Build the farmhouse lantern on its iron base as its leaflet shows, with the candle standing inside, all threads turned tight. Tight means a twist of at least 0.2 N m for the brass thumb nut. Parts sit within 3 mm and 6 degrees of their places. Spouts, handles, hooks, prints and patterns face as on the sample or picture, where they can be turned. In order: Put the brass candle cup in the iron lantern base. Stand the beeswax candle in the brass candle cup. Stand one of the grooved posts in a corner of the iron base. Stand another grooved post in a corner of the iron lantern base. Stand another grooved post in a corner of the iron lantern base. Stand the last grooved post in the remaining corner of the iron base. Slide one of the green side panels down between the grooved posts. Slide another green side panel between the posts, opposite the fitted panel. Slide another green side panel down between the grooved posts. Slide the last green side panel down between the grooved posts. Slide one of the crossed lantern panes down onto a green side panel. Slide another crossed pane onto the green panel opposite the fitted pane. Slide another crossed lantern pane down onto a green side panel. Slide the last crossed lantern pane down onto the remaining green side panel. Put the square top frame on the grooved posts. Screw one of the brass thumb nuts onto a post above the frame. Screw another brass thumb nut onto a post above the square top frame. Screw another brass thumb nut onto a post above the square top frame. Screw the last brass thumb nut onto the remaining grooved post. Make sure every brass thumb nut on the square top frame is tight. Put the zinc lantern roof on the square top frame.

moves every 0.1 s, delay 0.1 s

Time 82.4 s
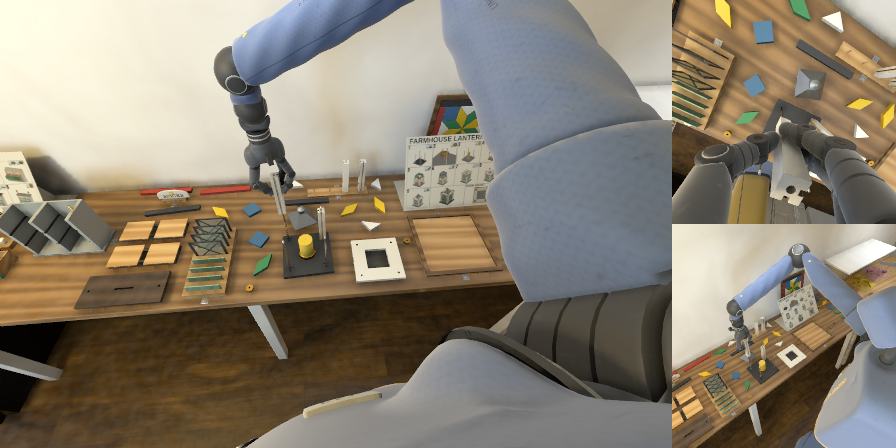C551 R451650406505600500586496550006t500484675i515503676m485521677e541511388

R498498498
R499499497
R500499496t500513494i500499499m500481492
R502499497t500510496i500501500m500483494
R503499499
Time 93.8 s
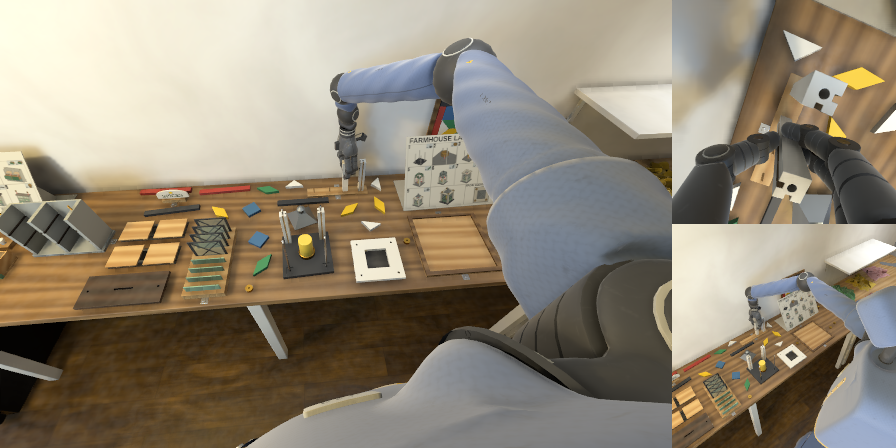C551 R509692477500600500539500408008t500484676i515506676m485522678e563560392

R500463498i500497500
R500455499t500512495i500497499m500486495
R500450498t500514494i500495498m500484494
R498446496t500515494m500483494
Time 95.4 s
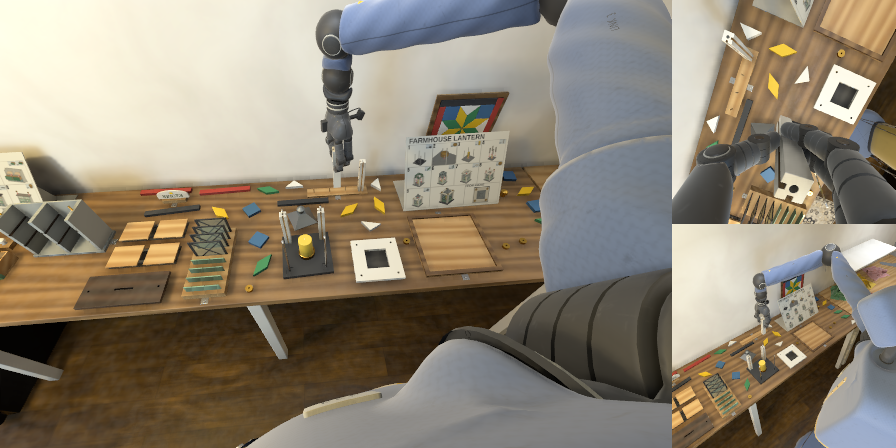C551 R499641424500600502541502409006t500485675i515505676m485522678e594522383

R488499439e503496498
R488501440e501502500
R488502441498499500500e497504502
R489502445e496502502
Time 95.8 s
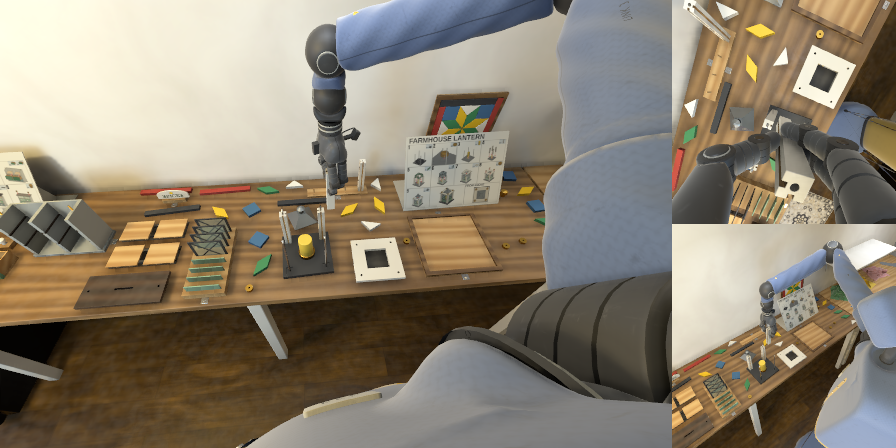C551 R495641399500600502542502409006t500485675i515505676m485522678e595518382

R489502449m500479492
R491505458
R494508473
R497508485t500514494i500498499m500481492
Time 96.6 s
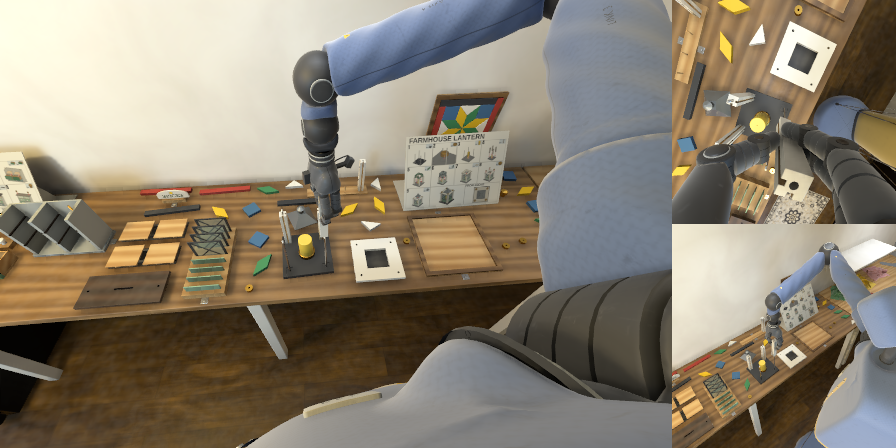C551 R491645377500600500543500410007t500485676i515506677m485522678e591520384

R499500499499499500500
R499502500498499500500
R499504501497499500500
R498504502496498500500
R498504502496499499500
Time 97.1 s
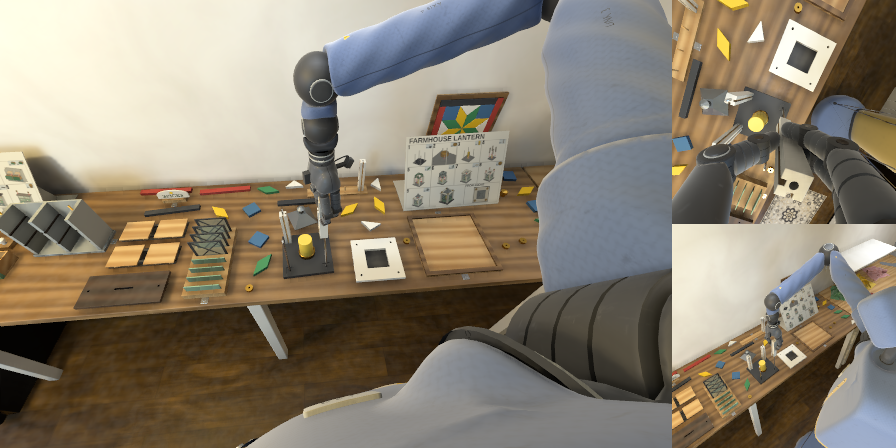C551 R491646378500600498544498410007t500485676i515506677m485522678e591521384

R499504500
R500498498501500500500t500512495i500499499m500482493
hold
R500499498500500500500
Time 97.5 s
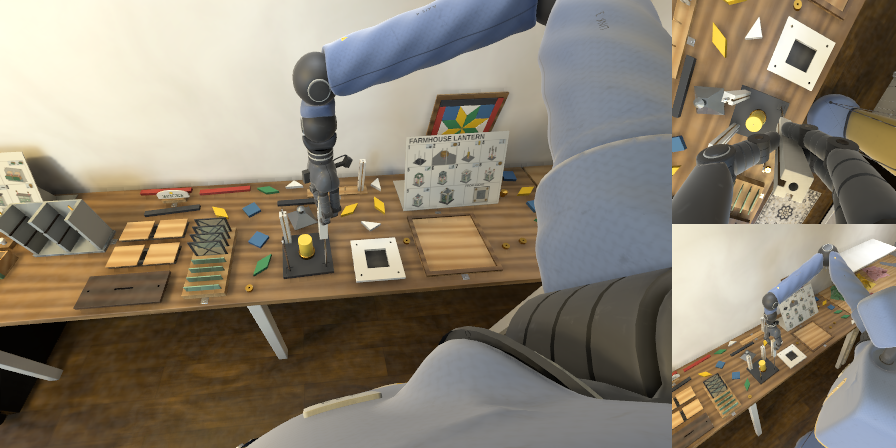C551 R490647379501600494545495411007t500485676i515506677m485522678e590522385

hold
hold
hold
R499496498t500511496i500500501m500483494
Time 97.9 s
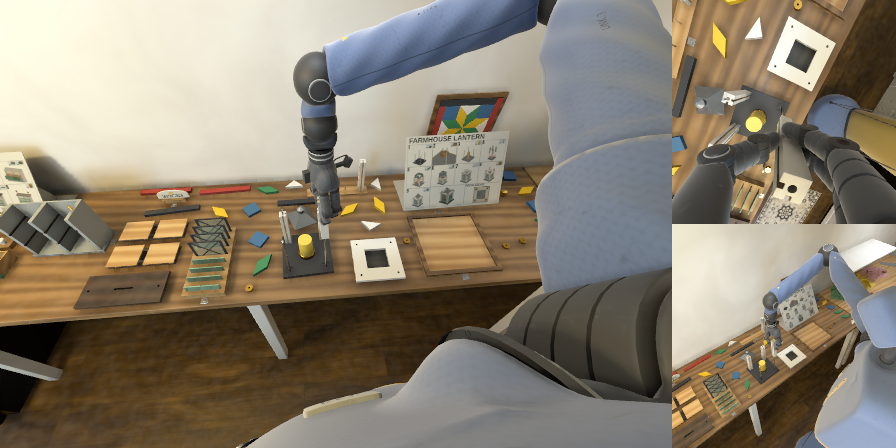C551 R490647379501600494545494411007t500485676i515506677m485522678e590522385

R499495498
R500496499500499501500
R501498499500499502500
hold
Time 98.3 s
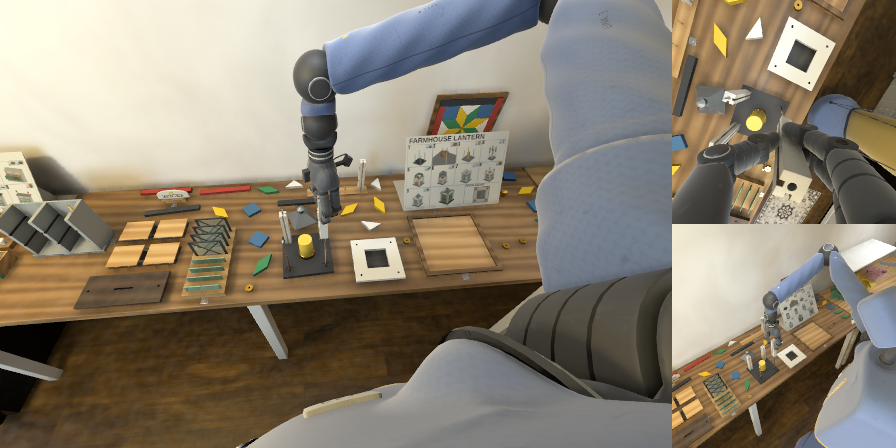C551 R490646379500600494545495411007t500484676i515506678m485522678e591522384

R500499499500500501500
hold
hold
R499499498
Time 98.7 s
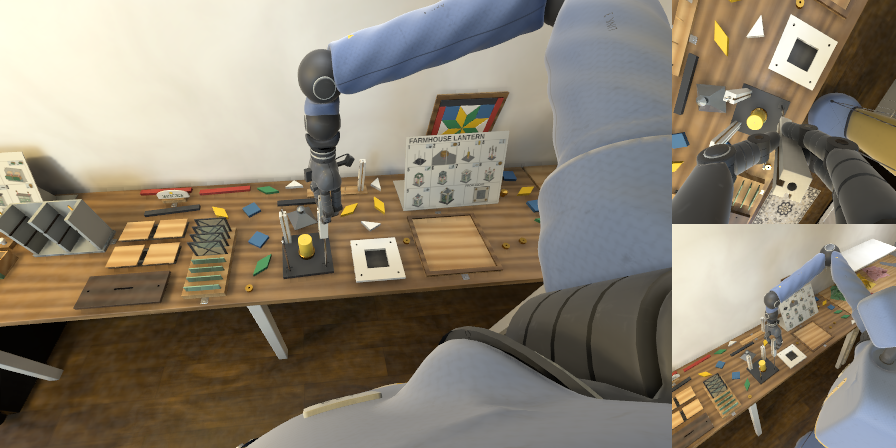C551 R491646379498600494546495411007t500484676i515506678m485522678e593522384

R499501498
R499503498
R500504499
R500498499t500513495i500499499m500481493
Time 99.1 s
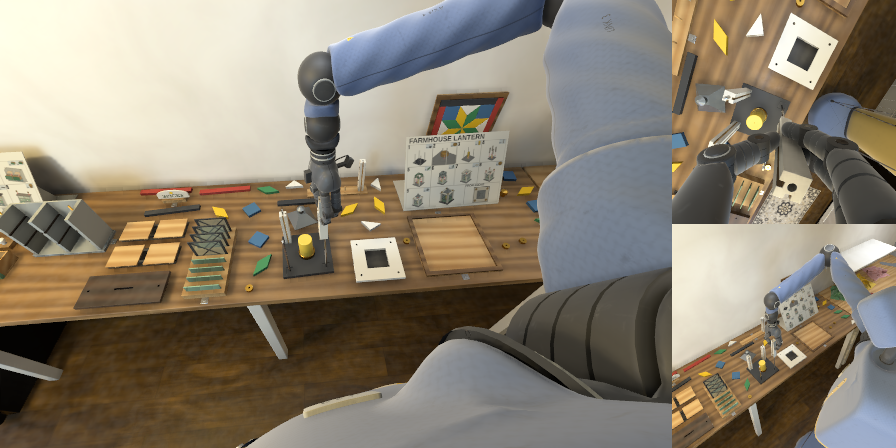C551 R490647379498600494546495411007t500484676i515506678m485522678e593523384

Rt500514494i500498499
hold
Rm500481492
hold
hold
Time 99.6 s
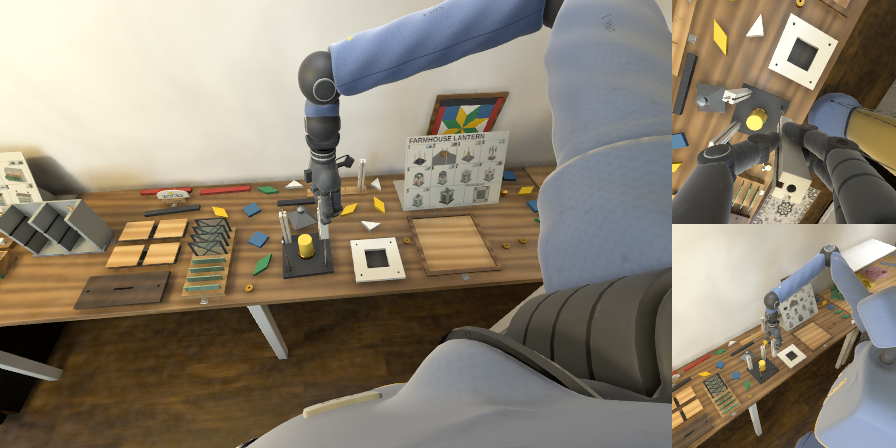C551 R491647379498600494546495411007t500485676i515506678m485522678e593523384

R499497498t500512495i500499500m500482493
R499495498t500511496i500501500
R500496499501500500500
R500498499502500500500t500511495i500500499m500483493
hold
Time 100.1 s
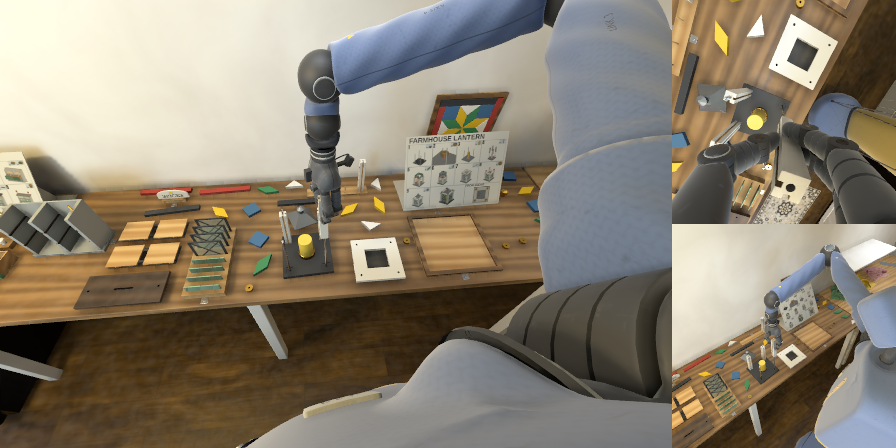C551 R491646379498600495546496411008t500484676i515507678m485522677e593523384

hold
hold
hold
R499501499
R500504498
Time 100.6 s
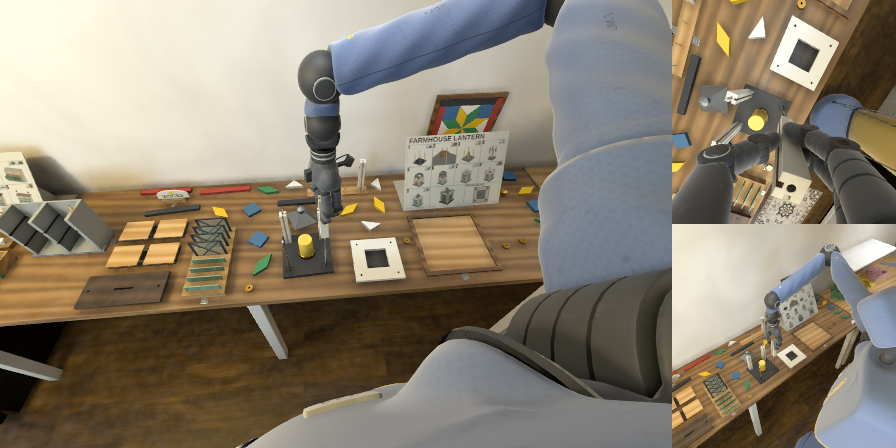C551 R491646379498600496546497411008t500485676i515507677m485522677e593522384

R500505498
R499504499
R499503499
R500504498
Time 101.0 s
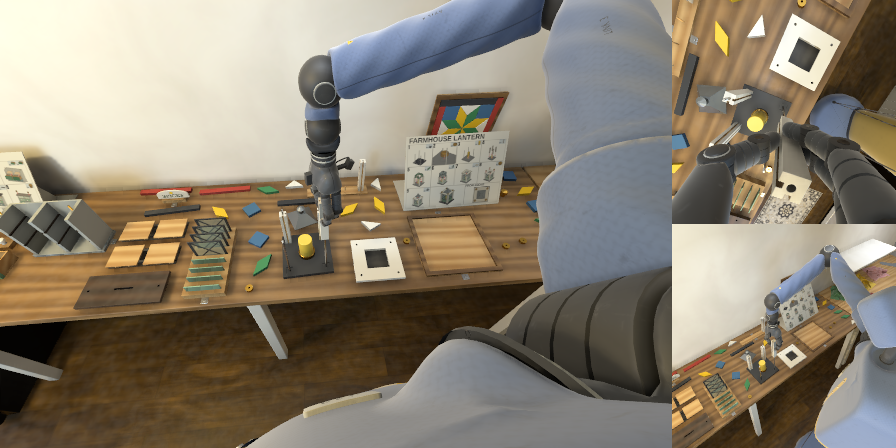C551 R491648379498600496546497411008t500485676i515507677m485522677e592524384

R500504498
R500504499
R499502499
hold
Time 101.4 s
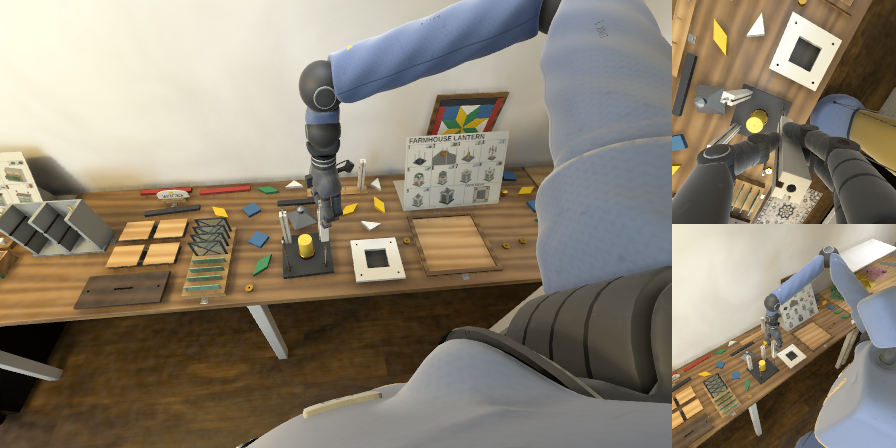C551 R491650379498600496546497411008t500485676i515507677m485522677e592526385

hold
hold
R500510498
R500524498501499500500
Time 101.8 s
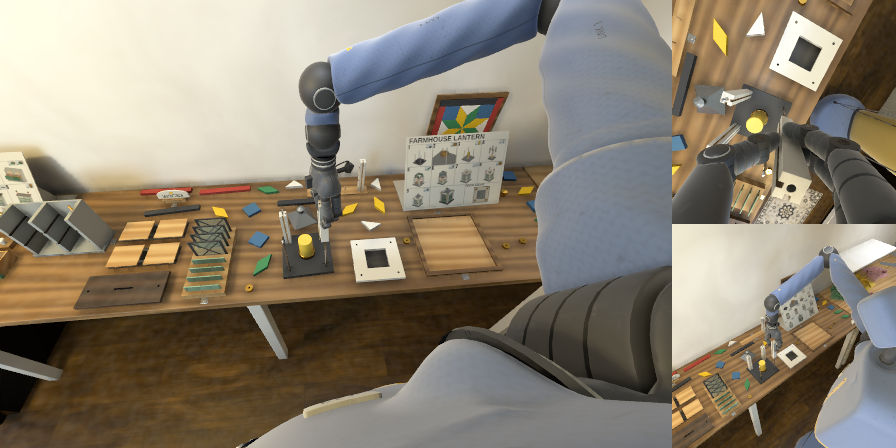C551 R491652379498600496546497411008t500485676i515507677m485522677e592526385

R499535499e494520505
R499540499500498500500i500499500m500482493e492522505
R499542499t500513494i500498499m500480492e494526505
R499542498501498500500t500512495i500499500m500481493e495529505
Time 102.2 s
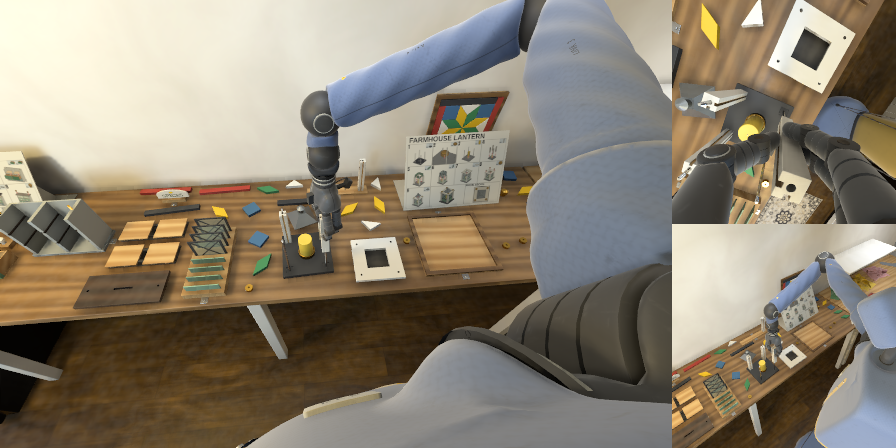C551 R491665379499600496548497412008t500485676i515507677m485522677e589533387

R500542499501498500500t500511495e494526505
R500541499501498501500t500513495i500498500m500480493
R500533499t500514494i500496499m500479492
R500523499500499500500t500515493i500495498m500477491
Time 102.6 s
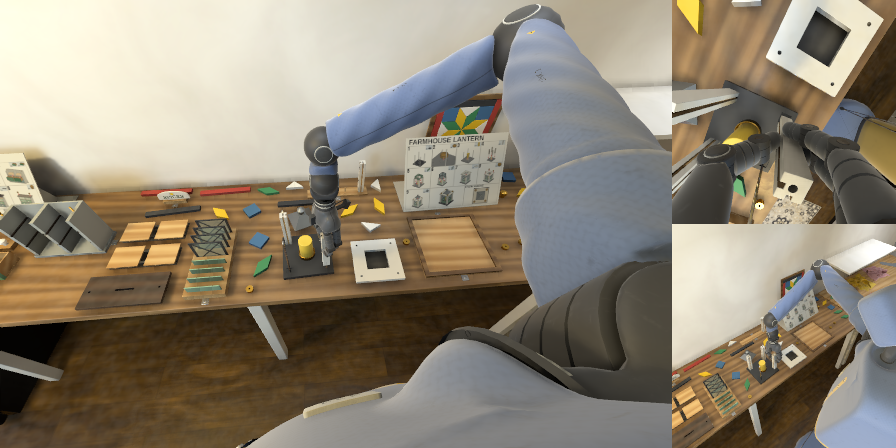C551 R491688379499600496551497414007t500485676i515507678m485522677e585546389

R500511499500500500500m500478491
R500504499501502500500
R500501498501504500500
R500501498500506500500
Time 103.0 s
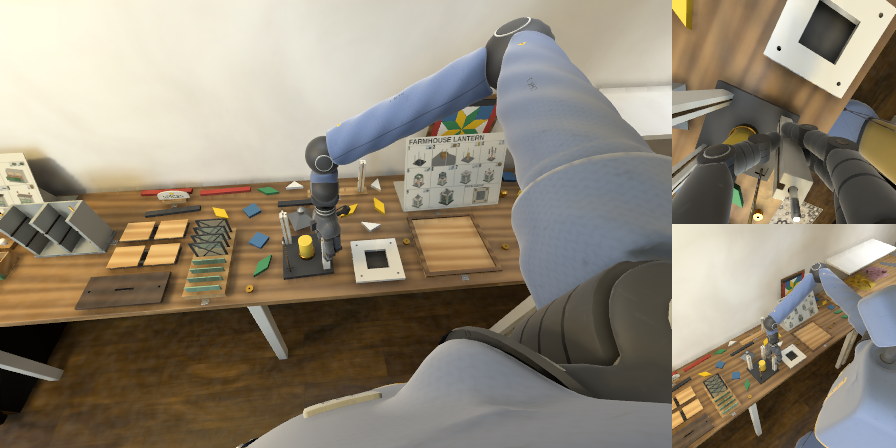C551 R491693379499600496549497413006t500485675i515505677m485522677e584551390

R500501499500507500500i500498499
R500502499500507500500
hold
R500499499
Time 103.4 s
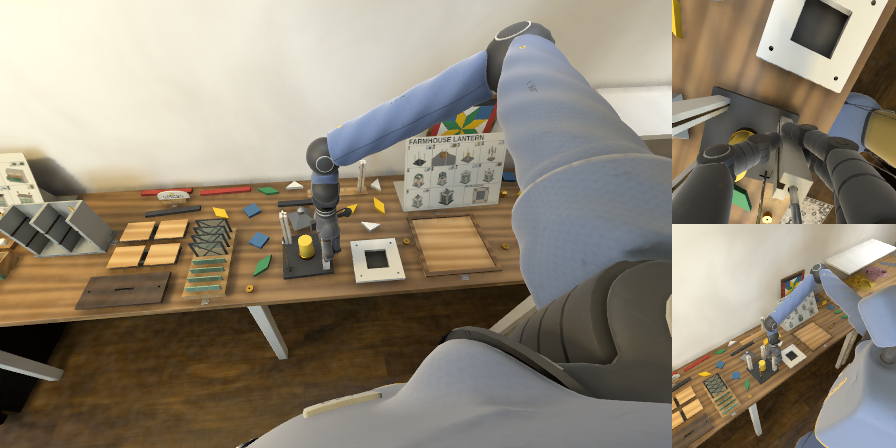C551 R491694379498600496541497409006t500485675i515506677m485522677e584552390

R499499499501497500500
R499499499501494500500
hold
hold
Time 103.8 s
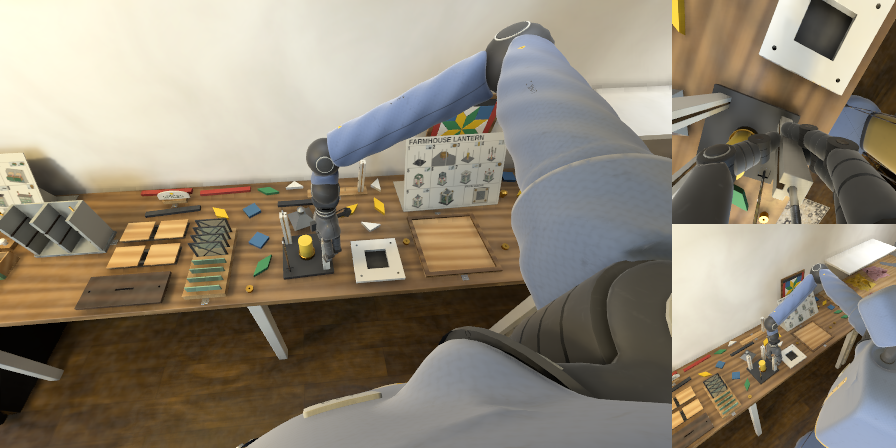C551 R491694379498600496545497411006t500485675i515506677m485522677e584552390

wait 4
Rt500513495m500480493
Rt500505498i500499500m500492498
Rt500499500i500501500m500501500
Rt500498500i500502500m500502500
Rt500497500i500503500m500502500
Rt500496500i500505500m500503500
Rt500489500i500519500m500510500
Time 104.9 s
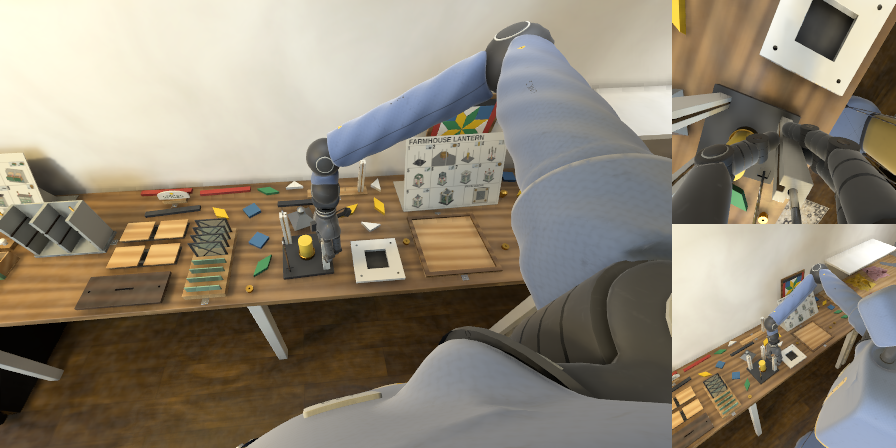C551 R491694379499600496546497411011t500483676i515507677m485525678e584552389

Rt500485501i500524501m500515500
Rt500487501i500520501m500510500
Rm500503500
R500498499m500497500
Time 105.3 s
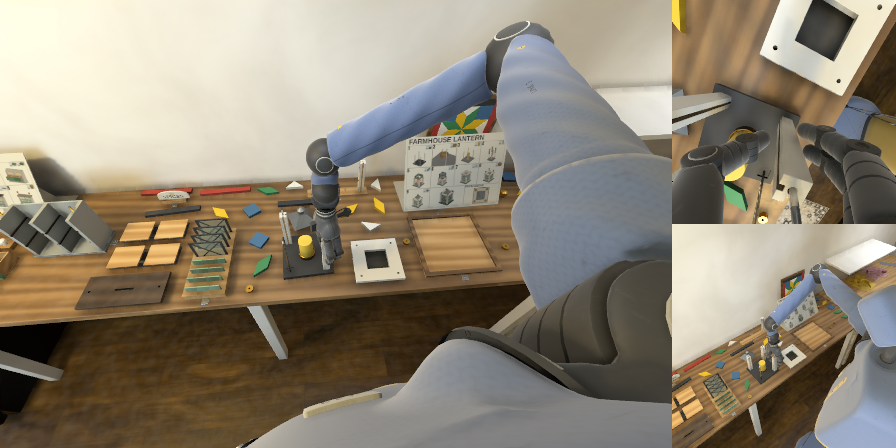C551 R491694379499600496546497411043t500468676i515529678m485538678e584552389

R500489499m500495500
R499477498
R499462498
R499450499e512472496
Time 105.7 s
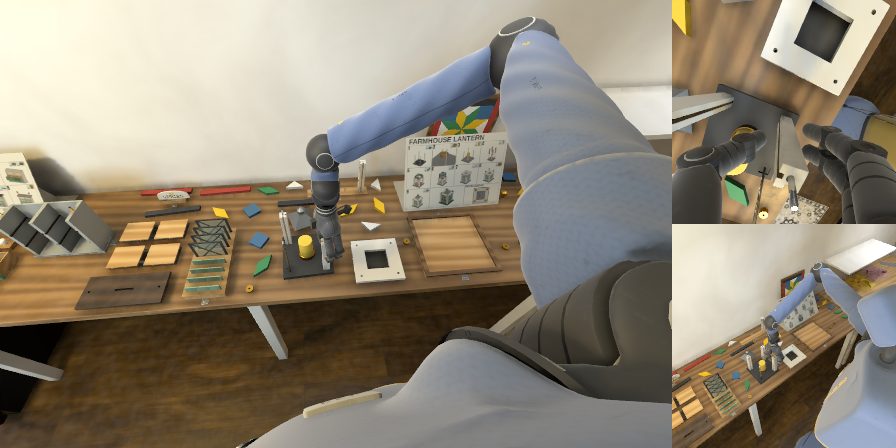C551 R491690379498600496546498411046t500466677i515533678m485534678e585550389

R500444501e511465495
R502443505
R507458523500501499500
R515480544
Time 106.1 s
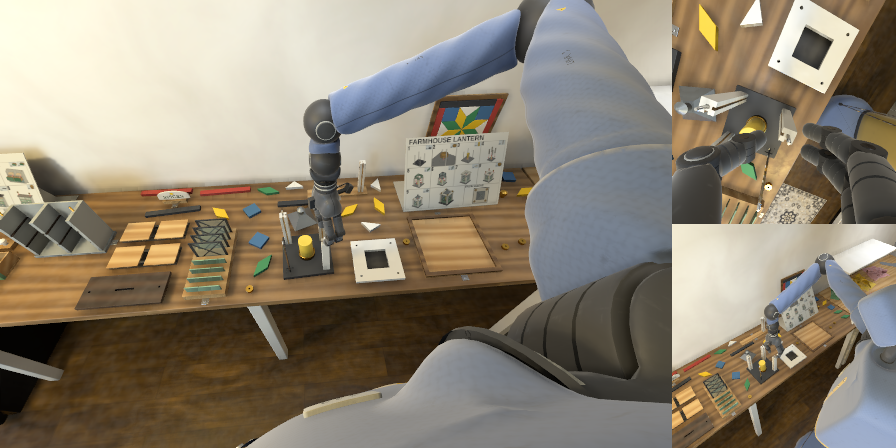C551 R491667380498600497546498411045t500466677i515533678m485534678e591536387

R520493556500501499500
R520498558e511498496
R520499556501502500500e507498497
R520498555e505500498
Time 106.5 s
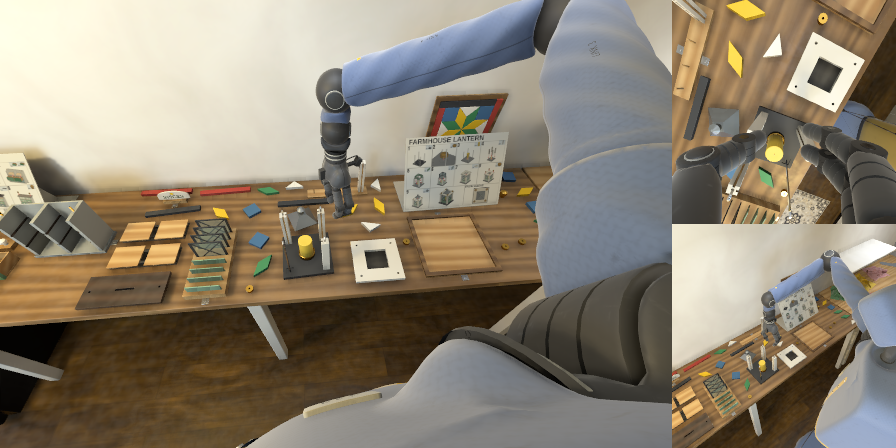C551 R499662403499600497544497410045t500466677i515533678m485534678e597533384

R520498555502501499500e501502500
R520500556502501499500e496503502
R520501556502502499500e491505504
R520502556e488505505
